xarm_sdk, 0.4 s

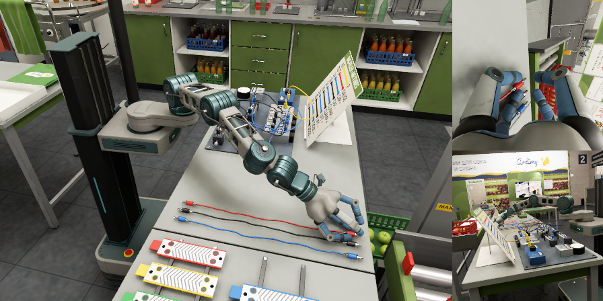R 821 -399 880, 81 -15 -57, 27 -77 58, 35, tips 0 -27 158, 27 0 157, 0 27 158, -27 0 158. Base. Camera 572 -1043 1584, -14 80 -59, 99 17 -1
arm.set_servo_cartesian([820.5, -398.6, 880.4, 134.2, -35.6, 50.2])
arm.set_gripper_position(187)
arm.move_thumb(0.0, -27.3, 157.7)
arm.move_index(27.3, 0.0, 157.4)
arm.move_middle(0.0, 26.9, 157.8)
arm.move_ring(-27.1, 0.0, 157.6)
base.move(0.0, 0.0, 0.0)

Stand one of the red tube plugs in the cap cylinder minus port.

arm.set_servo_cartesian([820.4, -399.5, 874.5, 134.4, -35.6, 56.6])
arm.set_gripper_position(108)
arm.move_thumb(0.0, -19.2, 154.6)
arm.move_index(16.3, 0.0, 153.4)
arm.move_middle(0.0, 14.9, 152.8)
arm.move_ring(-16.1, 0.0, 153.5)
